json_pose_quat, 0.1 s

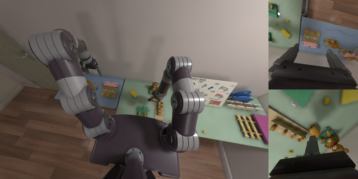R 409 -144 124, 26 0 -97, 65 74 17, 0. L 419 375 384, 0 0 -100, 0 100 0, 94. Base. Camera 10 10 912, 50 7 -86, 14 -99 0
{"right": {"position": [0.409, -0.144, 0.124], "rotation": [0.120, 0.357, 0.925, 0.047], "gripper": 0.000}, "left": {"position": [0.419, 0.375, 0.384], "rotation": [0.001, 0.000, -1.000, 0.001], "gripper": 0.094}, "base": [0.000, 0.000, 0.000]}

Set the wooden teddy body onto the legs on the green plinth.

{"right": {"position": [0.417, -0.129, 0.121], "rotation": [0.142, 0.313, 0.936, 0.075]}, "left": {"position": [0.419, 0.375, 0.383], "rotation": [0.000, 0.000, -1.000, 0.000]}}
